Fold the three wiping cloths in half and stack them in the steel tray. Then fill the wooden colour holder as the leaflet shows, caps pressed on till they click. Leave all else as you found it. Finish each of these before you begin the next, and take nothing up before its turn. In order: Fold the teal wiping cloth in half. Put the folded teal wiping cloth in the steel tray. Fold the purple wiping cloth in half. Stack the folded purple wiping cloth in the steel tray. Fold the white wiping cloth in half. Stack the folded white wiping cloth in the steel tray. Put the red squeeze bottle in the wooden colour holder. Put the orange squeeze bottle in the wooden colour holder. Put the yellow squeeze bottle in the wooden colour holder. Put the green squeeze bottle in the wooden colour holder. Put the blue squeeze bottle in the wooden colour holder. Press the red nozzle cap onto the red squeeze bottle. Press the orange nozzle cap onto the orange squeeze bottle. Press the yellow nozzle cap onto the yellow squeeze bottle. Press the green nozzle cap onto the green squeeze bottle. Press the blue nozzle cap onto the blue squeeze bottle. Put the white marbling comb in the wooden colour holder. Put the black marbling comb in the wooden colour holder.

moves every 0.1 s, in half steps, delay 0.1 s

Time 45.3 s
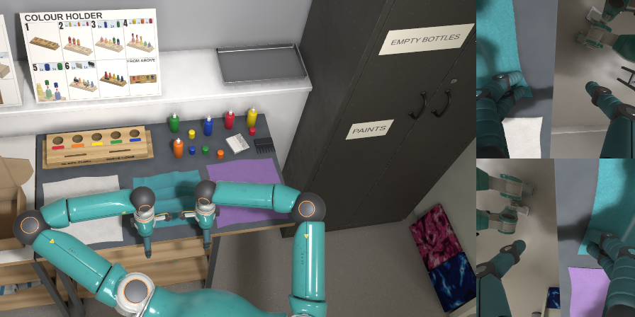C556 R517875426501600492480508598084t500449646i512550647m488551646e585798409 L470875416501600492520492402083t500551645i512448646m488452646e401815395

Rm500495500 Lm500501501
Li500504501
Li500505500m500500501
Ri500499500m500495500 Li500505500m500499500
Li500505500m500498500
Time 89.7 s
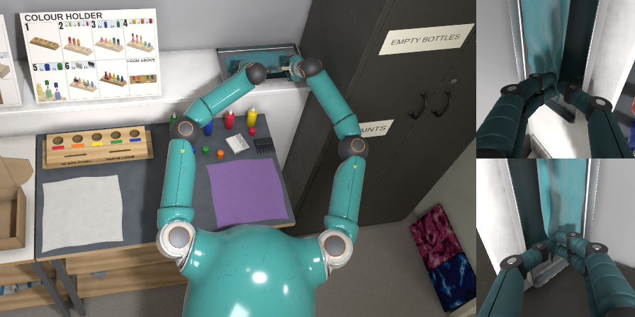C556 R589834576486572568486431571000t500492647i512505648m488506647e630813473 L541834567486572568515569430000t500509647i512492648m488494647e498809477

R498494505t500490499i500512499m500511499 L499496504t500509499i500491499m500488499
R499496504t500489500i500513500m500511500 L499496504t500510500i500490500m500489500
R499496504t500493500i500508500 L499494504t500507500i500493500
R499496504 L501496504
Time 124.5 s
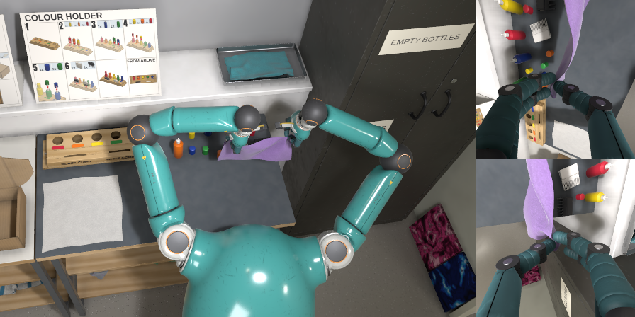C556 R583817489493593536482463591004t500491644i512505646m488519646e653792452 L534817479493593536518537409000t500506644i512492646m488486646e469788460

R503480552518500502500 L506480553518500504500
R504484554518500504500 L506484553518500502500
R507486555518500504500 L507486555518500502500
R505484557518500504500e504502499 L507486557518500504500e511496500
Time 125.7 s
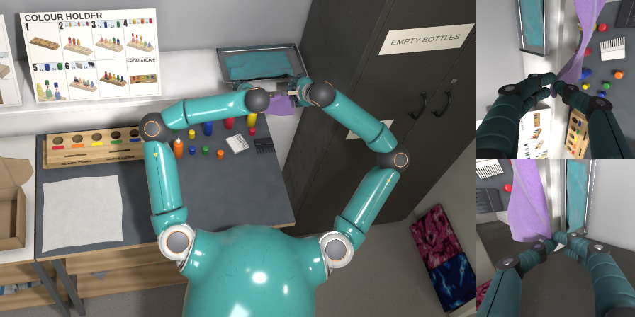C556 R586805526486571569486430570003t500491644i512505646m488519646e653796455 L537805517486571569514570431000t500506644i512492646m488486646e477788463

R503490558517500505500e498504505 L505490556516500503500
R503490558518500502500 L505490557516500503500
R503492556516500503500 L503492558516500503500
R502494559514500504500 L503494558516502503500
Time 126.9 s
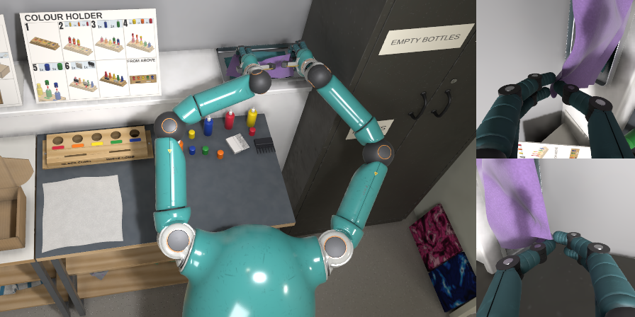C556 R587802566482544588491410544003t500491644i512505646m488519646e646804464 L538801556482544588508590456000t500506644i512492646m488486646e486794469

R500498559514500504500 L502500559513500502500
R500500559513500502500 L502500559513500502500
R500502559514500504500 L502502559513500502500
R498506560516500503500 L499504558516502503500
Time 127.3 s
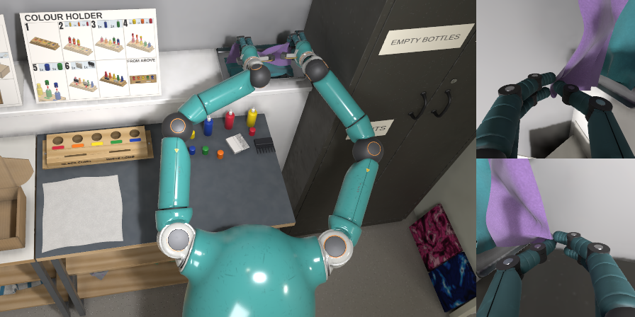C556 R587802579482535592493406535003t500491644i512505646m488519646e639808468 L538802569481535592507594465000t500506644i512492646m488486646e492798472

R497510558518500502500e469518515 L496508556518502504500
R492514556518500504500 L495516557518500504500
R491518554519500506500 L491518554520500503500
R490518550519500506500 L494518549520502502500
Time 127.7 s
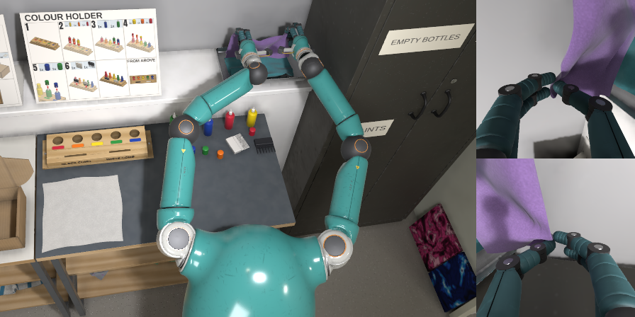C556 R586804592481523595495403523003t500491644i512505646m488519646e632812472 L537804582481523595504597478000t500506644i512492646m488486646e497804474

R492516543518500504500 L492516543516500503500
R492512532513500502500 L494512532511500502500
R497508522509500501500 L497508520509500501500
R497504510 L499504509
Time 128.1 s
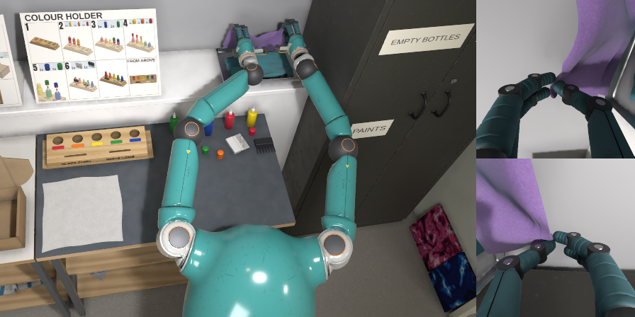C556 R584807600480512597498401512003t500491644i512505646m488519646e623818476 L536807590480512597502599488000t500505644i512492646m488486646e500809477

R499502503 L499502503503500501500
hold
hold
hold
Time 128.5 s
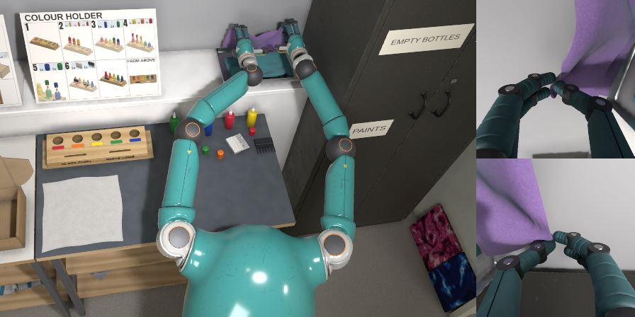C556 R584807601480511597498401510003t500491644i512505646m488519646e622819476 L536807591480510598502599490000t500505644i512492646m488486646e501811477

hold
hold
hold
hold
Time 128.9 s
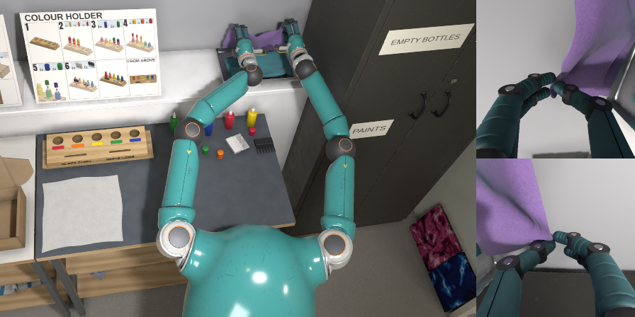C556 R584807601480511597498401510003t500491644i512505646m488519646e622819476 L535807591480510598502599490000t500505644i512492646m488486646e501811477

hold
hold
hold
hold
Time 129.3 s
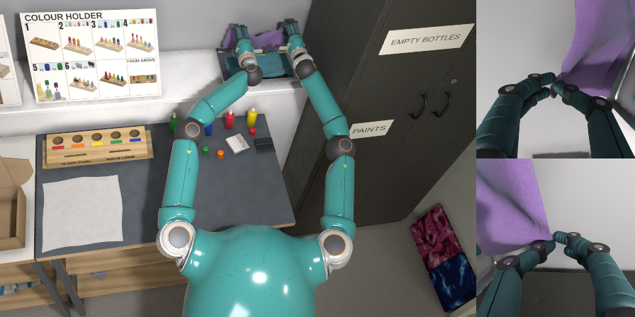C556 R584807601480511597498401510003t500491644i512505646m488519646e622819476 L535807591480510597502599490000t500505644i512492646m488486646e501811477

hold
hold
hold
hold
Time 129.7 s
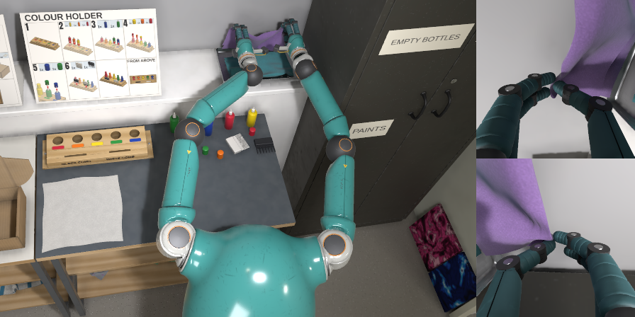C556 R584807601480511597498401510003t500491644i512505646m488519646e622819476 L535807591480510597502599490000t500505644i512492646m488486646e501811477

hold
R502498499500504500500 L498498501
R504498501500506500500 L497498499499500498500
R506498500498508501500 L494496496
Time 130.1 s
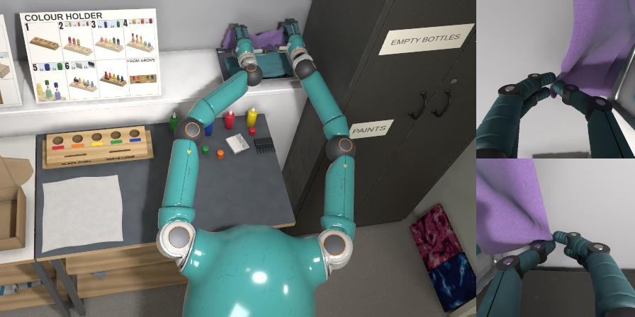C556 R585807601482511598498401510003t500491644i512505646m488519646e622819476 L535807591480510597502599490000t500505644i512492646m488486646e501811477

R510498499498510501500 L494496496498500501500
R509498497497512499500 L494498494498500501500
R512500498496512499500 L494500494496500499500
R507506495494508500500 L495506493493500498500
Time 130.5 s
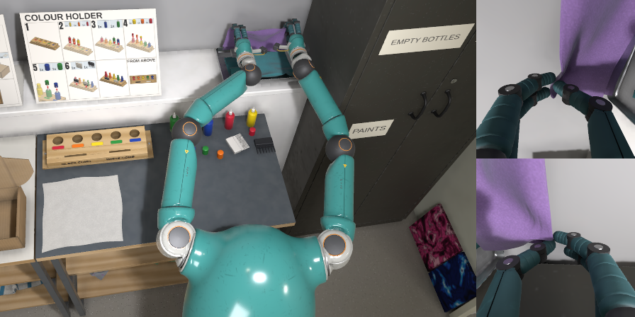C556 R587807601490512599499401512003t500491644i512505646m488519646e621818476 L534807590480512597502599488000t500505644i512492646m488486646e499810477

R506514492493504498500 L499514492493500498500
R506520492491502499500 L501520491491500499500
R504522492489500500500 L501522491489500498500
R503520490489500500500 L500522489489500498500
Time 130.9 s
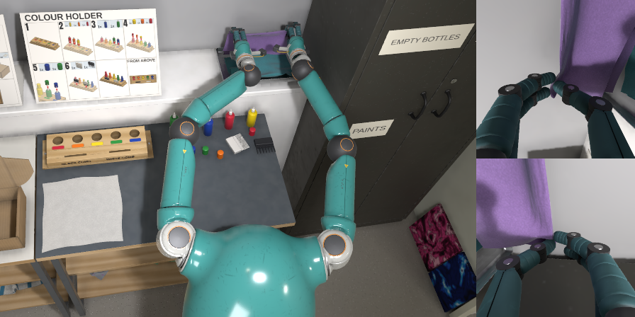C556 R588810599493518598499402518003t500491644i512505646m488519646e622818476 L534810588481518596504598482000t500506644i512492646m488486646e497809477

R502520489489500500500 L500522487489500498500
R504520486487500498500 L502520487489500498500
R504518486487500498500t500501500m500499500 L504518486487500498500
R504516486487500498500i500499500 L504516486487500498500
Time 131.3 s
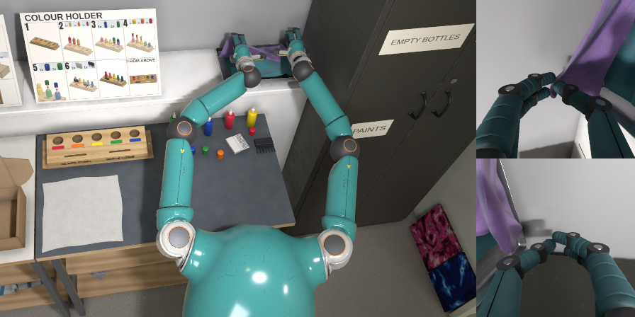C556 R589815596493527596498404527002t500492644i512504645m488519646e625818476 L534815585481527594505596474000t500505644i512492646m488486646e495809477

R501518485485500499500t500502501i500498501m500497501e505488496 L504516486486500496500
R501516485485500499500i500500501 L503518484484500497500
R504516486485500499500t500502501m500497501 L503516484484500497500
R504518486487500498500m500496500 L504516486487500498500
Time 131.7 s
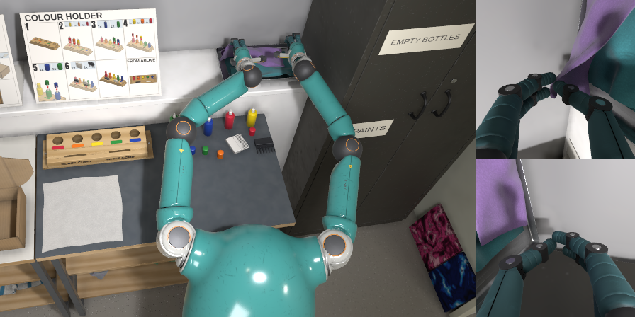C556 R589819593493537593497407537000t500493645i512504646m488517646e626816475 L535819582482538591507593463000t500506644i512492646m488486646e495808476

R504516486487500500500t500502500m500495500 L502516487487500498500
Rm500495500 L501510491
R499502498m500495500
Rm500495500
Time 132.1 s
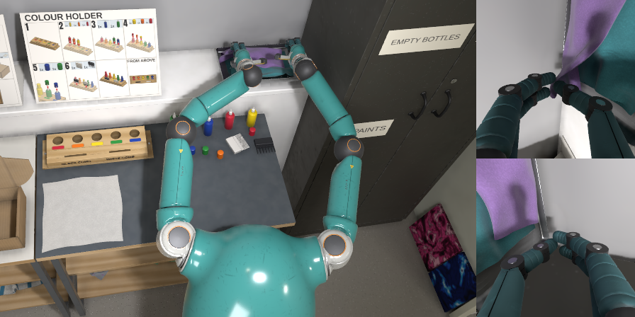C556 R590821591493544590497410544000t500494646i512504647m488511647e627816475 L535821579483544588508590456000t500506644i512492646m488486646e494808476

R500500500m500495500 L500500500
R499500498m500495500 L500498500
R500500494t500502499i500498499m500499499 L499494498
R498500488497498499500t500501499i500499499m500501499 L501490497
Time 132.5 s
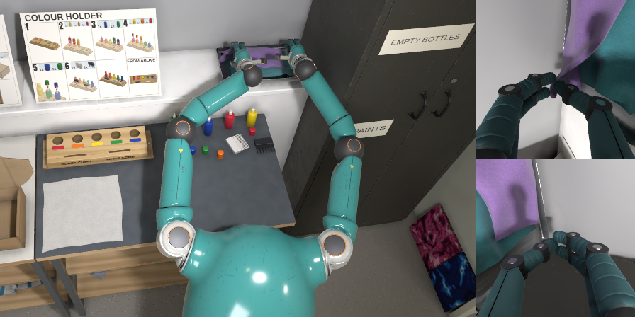C556 R590822590493544590497410544000t500494646i512504647m488506647e627816475 L535821579483544588508590456000t500506644i512492646m488486646e494808476

R498500484497496499500t500499500i500501500m500501500 L503488497
R497500480497496499500t500492500i500508500m500506500 L504486494
R497502478496496499500t500496500i500504500m500502500 L504482494503500501500
R494502477496494499500t500491500i500509500m500508500 L504482494
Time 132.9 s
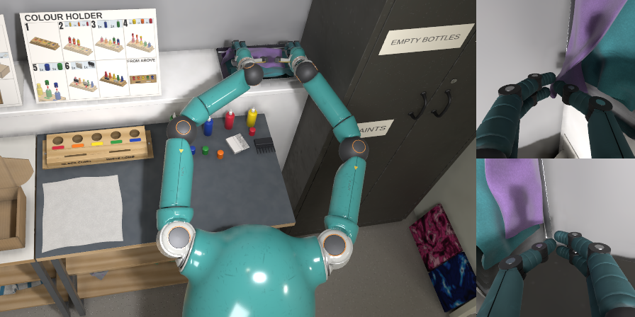C556 R589822587492546589495411545001t500491645i512508646m488509646e631815474 L536818578483544588508590457000t500506644i512492646m488486646e495807476

R494502477496494499500t500497500i500503500m500502500 L502482495
R496502476496496499500t500492500i500508500m500508500 L502480495502500499500
R497500478496496499500t500497500i500503500m500503500 L502480495
R495502479496496499500t500493500i500508500m500507500 L502482495
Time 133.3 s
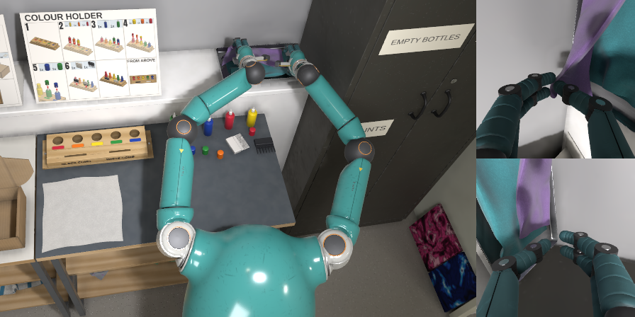C556 R588822581489548587493412548014t500484645i512514646m488515646e635815472 L537814577482543589508590458000t500506644i512492646m488486646e495805475

R496502476496496499500t500497500i500503500m500503500 L504482494503500501500
R496502476496494499500t500494500i500507500m500507500 L504482494
R494500477496494499500t500497500i500503500m500503500 L504482494
R495500479t500495500i500506500m500506500 L502482495
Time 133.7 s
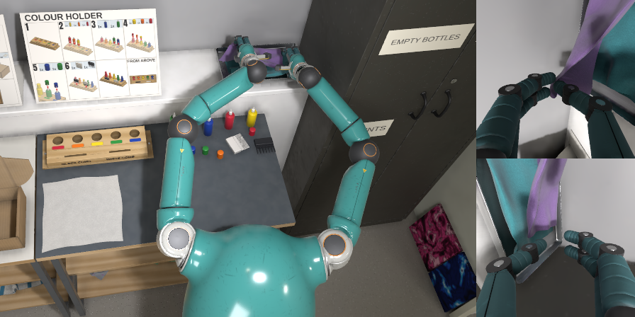C556 R587822576485551585491414550025t500478645i512520646m488521646e639815471 L537810576482541589508591459000t500506644i512492646m488486646e496803474

R496500482498496501500t500497500i500503500m500503500 L502486495
R497502486t500496500i500504500m500504500 L501490497
R499502490497498499500 L502492499502500499500
hold
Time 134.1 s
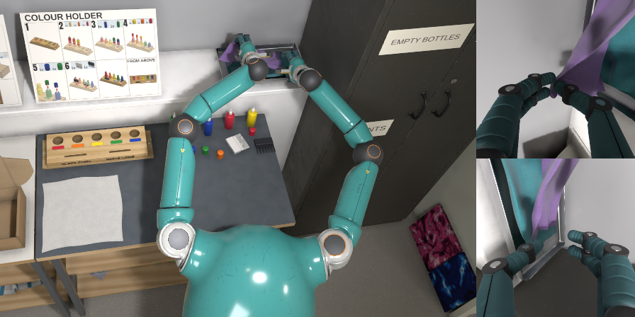C556 R586823573484552584490415551034t500474645i512525647m488525646e642815470 L538807575482541589508591459000t500506644i512492646m488486646e497802474

R499498498 L499498498
hold
hold
hold
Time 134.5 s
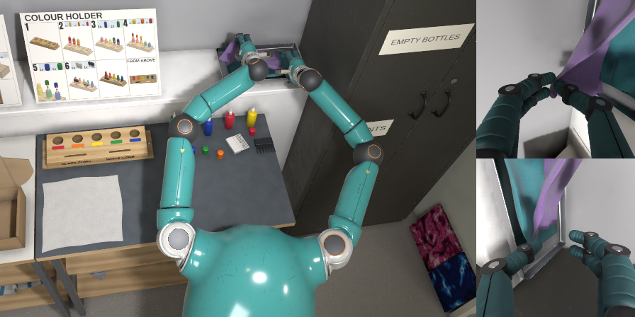C556 R586822572484553583489415552036t500473645i512526647m488526646e642814470 L538807575482541590508591460000t500506644i512492646m488486646e497801474

hold
hold
hold
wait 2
R497500499 L500496500
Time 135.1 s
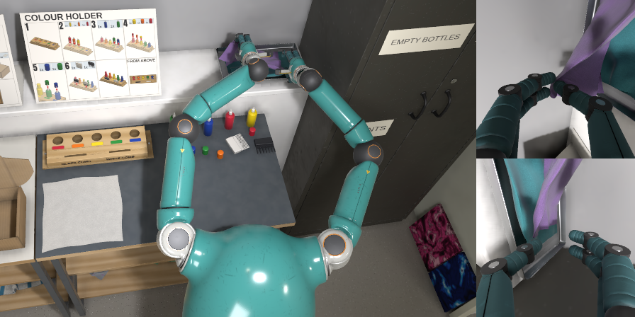C556 R586822572484553583489415552036t500473645i512526647m488526646e642814470 L538807575482541590508591460000t500506644i512492646m488486646e497801474

R496500495 L499492498
R495500493501500502500 L501488496503500501500
R495500491503500501500e507494495 L501484496
R492500488 L502480495503500501500
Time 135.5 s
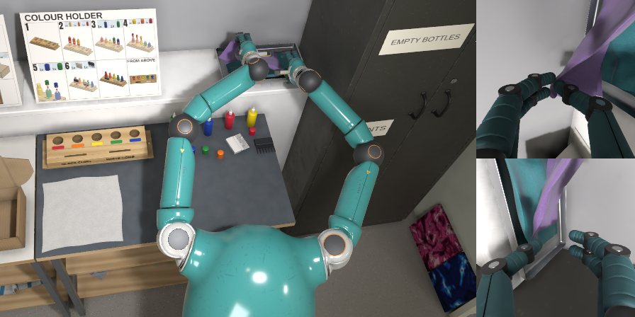C556 R585822571483552584490415551036t500473645i512526647m488526646e642814470 L538805575482540590508592461000t500506644i512492646m488486646e496801473

R491498486503500501500 L502476493
R491498486503500501500 L501476491503500501500
R491500486503500501500 L502476493
R491500486503500501500 L502476493504500501500
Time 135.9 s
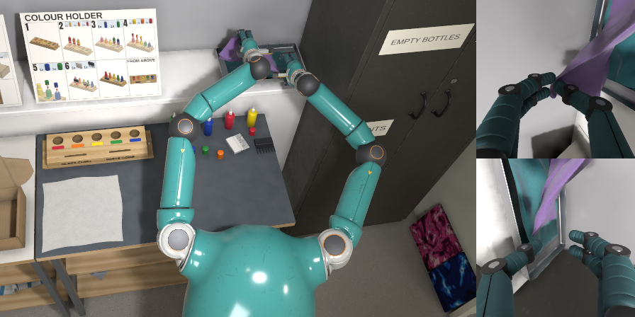C556 R583822568483550585490414549036t500473645i512526647m488526646e644813469 L538800573482538591507592462000t500506644i512492646m488486646e497799472

R492500488502500499500 L502478493
R489500487504500499500 L500478494
R489500487 L502476493502500499500
R493500487503500501500 L502478493504500501500
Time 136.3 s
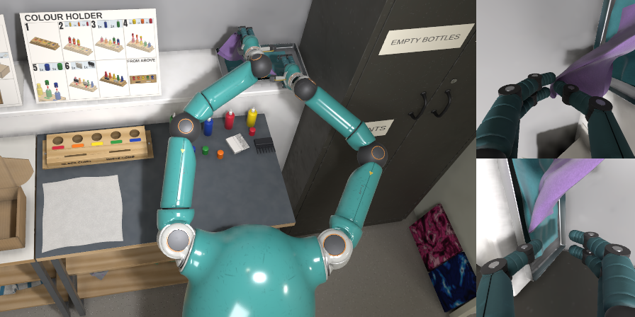C556 R581822565483548586490412547036t500473645i512526647m488526646e645814468 L539795572482537591507593464000t500506644i512492646m488486646e497797471

R494500489 L500482494
R495500493 L501488496
R496500495 L501490497
hold
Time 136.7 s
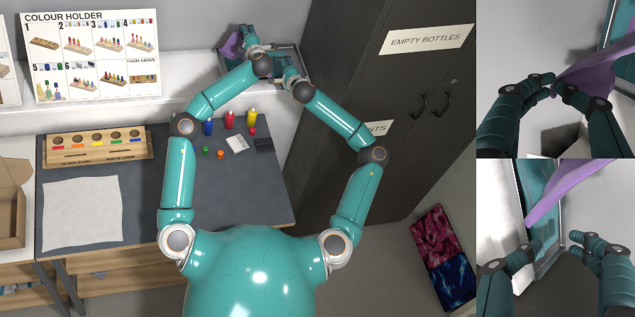C556 R580822563483547586491412546036t500473645i512526647m488526646e646814468 L539791570482535592507594466000t500506644i512492646m488486646e498795470

hold
hold
hold
hold
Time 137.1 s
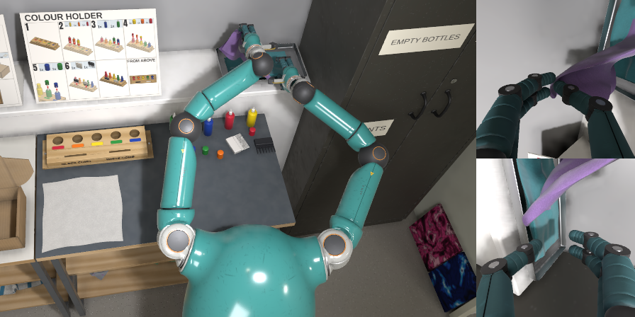C556 R579822563483547586491412547036t500473645i512526647m488526646e646814468 L539790570482535592507594466000t500506644i512492646m488486646e498795470

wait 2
R497500499501502504500
R495500498503506508500 L500498500
R495502498501510515500 L500498500502500499500
R492502496500512519500 L500496500
